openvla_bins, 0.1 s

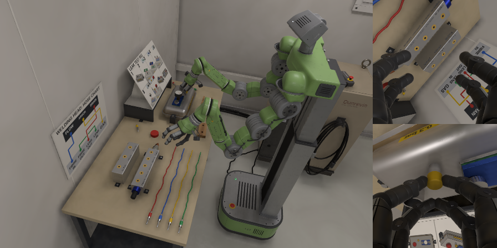R -11 -240 1793, -40 51 76, -56 52 -64, 15, tips 18 -15 145, 18 16 145, -18 5 145, -18 -5 145. L -72 78 1245, -69 60 40, -60 -16 -79, 64, tips 18 40 147, 18 -40 147, -18 -39 146, -18 39 146. Base. Camera 1136, 7 -75 -66

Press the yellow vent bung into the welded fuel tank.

128 128 128 128 128 128 33 128 127 128 128 129 128 128 129 128 128 127 128 128 128 128 128 128 128 130 128 128 128 128 128 128 128 128 128 128 128 128 128 128 128
